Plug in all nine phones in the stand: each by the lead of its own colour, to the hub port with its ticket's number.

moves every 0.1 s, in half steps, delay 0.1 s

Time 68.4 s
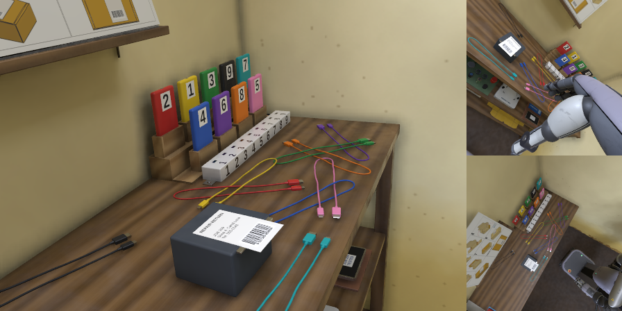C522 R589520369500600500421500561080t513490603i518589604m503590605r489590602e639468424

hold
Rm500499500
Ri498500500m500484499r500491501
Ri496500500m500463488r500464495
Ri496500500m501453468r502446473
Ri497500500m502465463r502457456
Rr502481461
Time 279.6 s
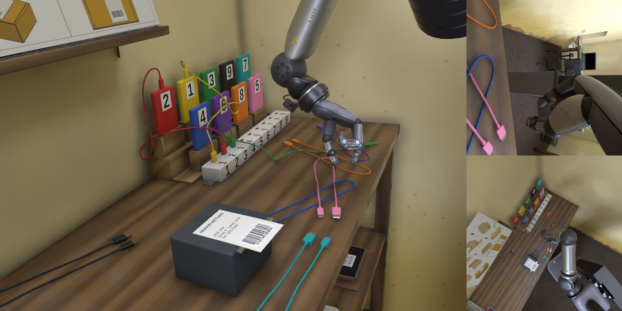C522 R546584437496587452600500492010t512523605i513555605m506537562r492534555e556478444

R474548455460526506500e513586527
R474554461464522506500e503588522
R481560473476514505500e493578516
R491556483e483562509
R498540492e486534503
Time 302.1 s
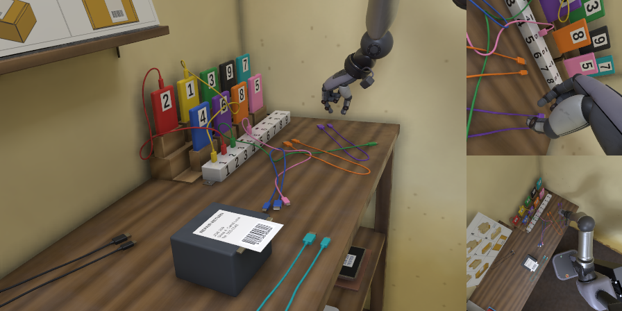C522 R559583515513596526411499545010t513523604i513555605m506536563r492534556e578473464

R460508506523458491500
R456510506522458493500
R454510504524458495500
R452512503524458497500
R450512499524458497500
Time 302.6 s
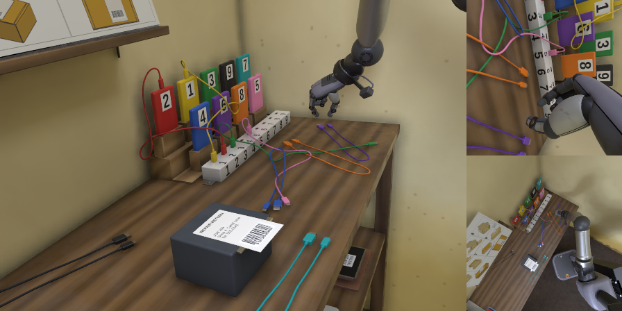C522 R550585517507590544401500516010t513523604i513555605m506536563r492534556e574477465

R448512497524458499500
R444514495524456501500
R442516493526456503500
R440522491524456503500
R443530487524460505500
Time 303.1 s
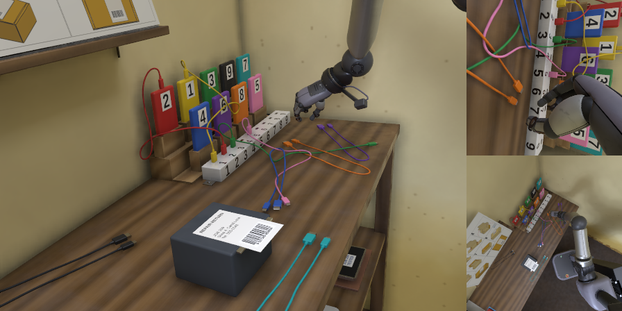C522 R539587517491581558401500485010t513523604i513555605m506536563r492534556e571483467

R445538485522462507500
R461548488516474505500
R476552493
R490540495
hold
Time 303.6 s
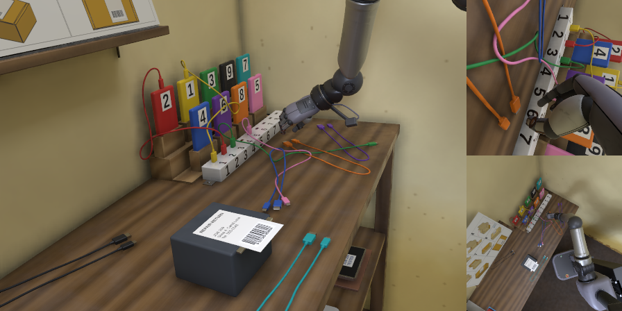C522 R529595516475572565407500463010t513523604i513555605m506536563r492534556e569494469

hold
hold
hold
hold
R502512500500496502500
R504522500
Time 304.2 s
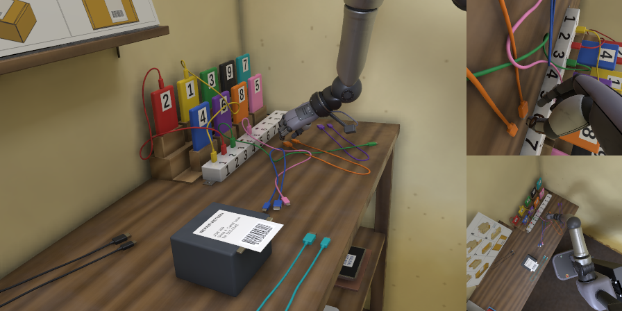C522 R529598516475572565407500463010t513523604i513555605m506536563r492534556e568497469

R504528500498496502500
R502524500498498500500
R500516498
R500510498
R500506498
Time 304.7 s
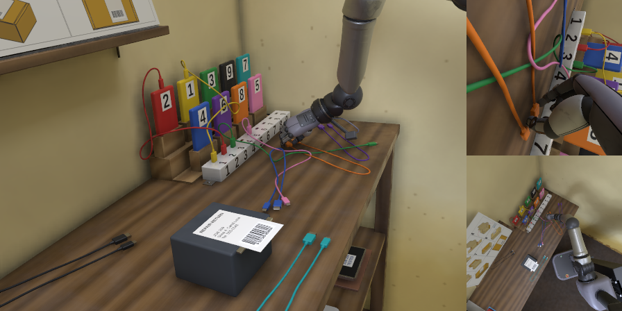C522 R529603516473572563408499461010t512523604i513555605m506536563r492534556e567502469

hold
Rt501500501
R500504498500500500500t501502500i501498500
Rt501507499i501493499m500500498r500500498
Rt502512497i502488497m500500497
R500500498t502512496i502487496r500500497
R500496498t502509497i502488496m500500497
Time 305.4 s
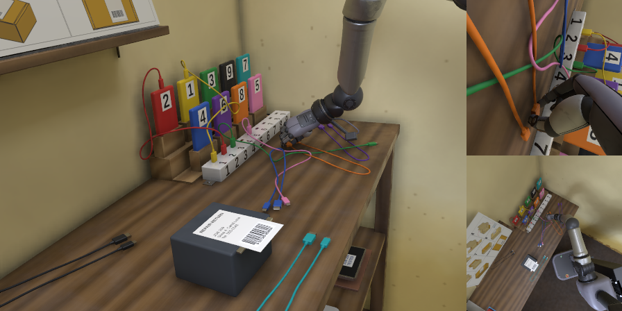C522 R529603516472572564408499461004t512528604i513554605m506537561r492534554e567502469

R500488498t501508498r500500498
R500478498m500500497r500500498
R500468498t500505499i501493499r500500498
R500460498t500503499i500497499m500500497r500500498
R500464498r500501498e498470496
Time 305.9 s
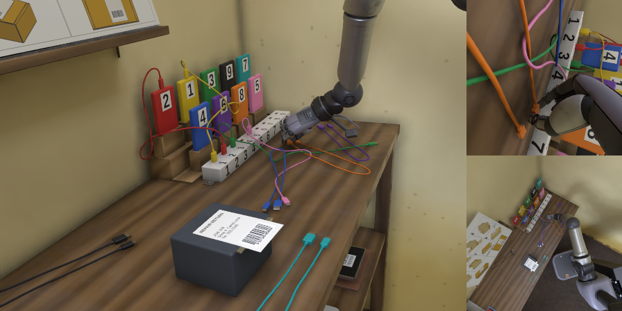C522 R529601516473572564408499461004t512527604i513552605m506537557r492534551e568500469

Rm500501499e496480496
Rt501504499i501496499
R498496498
hold
hold
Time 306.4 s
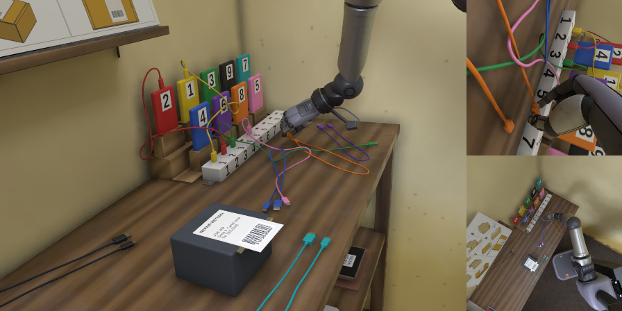C522 R529596516472572564408499461005t513527604i513552605m506537555r492535549e568496469

R502476500498504498500t500506499i500495499
R506456504494510498500i500494499m500500499
R514448509486522495500t500507498r500501499
R522458509480532493500i501492498m500500499
R523472511476538493500m500500499r500501498
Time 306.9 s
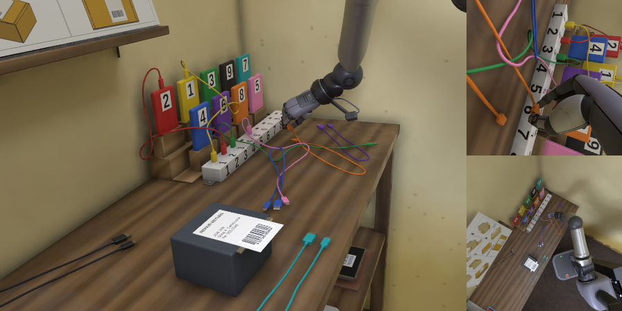C522 R531591517478575562405500467004t512528604i513552605m506537554r492536549e569490468

R523480511474540495500
R522484507472542496500
R522486505472542496500
R520488503472542498500
R518488501472542500500
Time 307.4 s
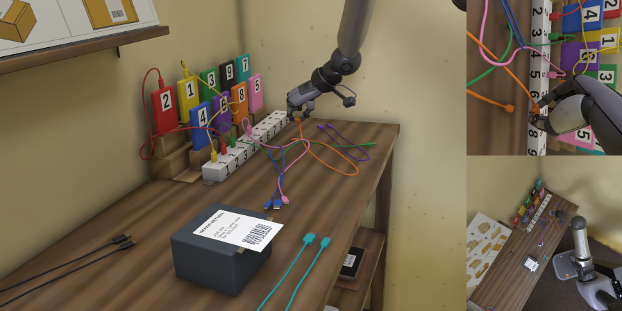C522 R536587519497586550400500496004t512528604i513552605m506537553r492536547e571483467

R514488499472542502500
R512490497474542503500
R510490497474542505500e506488496
R506490496474542507500
R504490496473542509500
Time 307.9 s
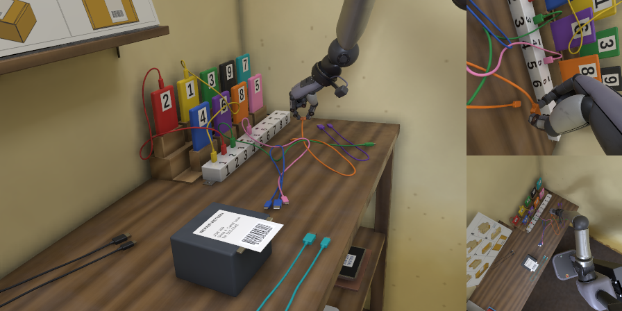C522 R539586518508595531403500526004t512528604i513552605m506537553r492536547e573480466

R502492494475542511500
R500494494475542511500
R496494494477542513500
R494494496477542515500
R492494498477542517500
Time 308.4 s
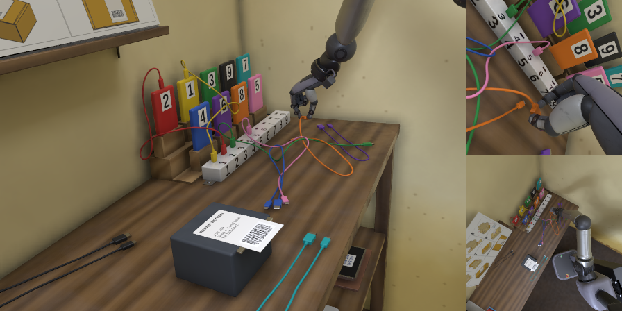C522 R539585517507599511415500553004t512528604i513552605m506537553r492536547e576479466

R490494499479542517500
R488494499479542519500
R486494501481542519500
R486494503483542521500
R484494507485542523500
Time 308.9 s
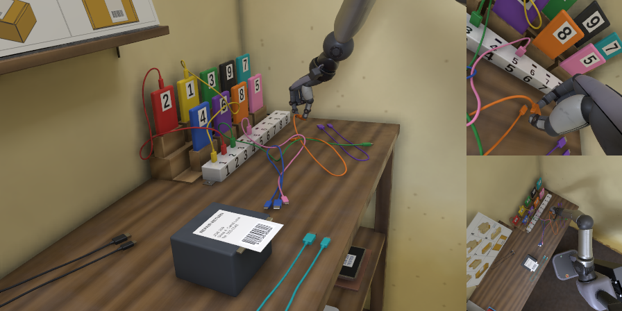C522 R537584517495600496435500576004t512528604i513552605m506537553r492536547e580479467

R483496509485542523500
R483496513487542523500
R483496515489542525500
R483496519491542526500
R485496521491542526500
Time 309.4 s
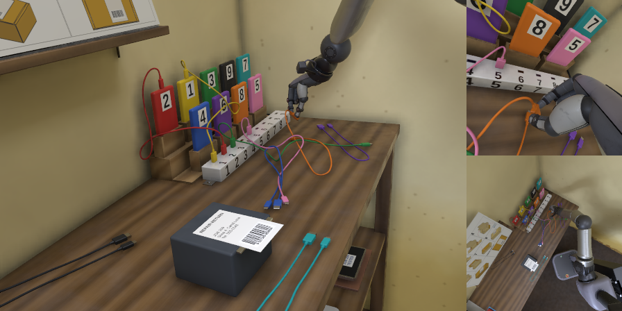C522 R533583520476597490460500592004t512528604i513552605m506537553r492536547e578481467

R485498525493542526500
R487498527494542528500
R488498531496542528500
R490498534498542528500
R492498536498542528500
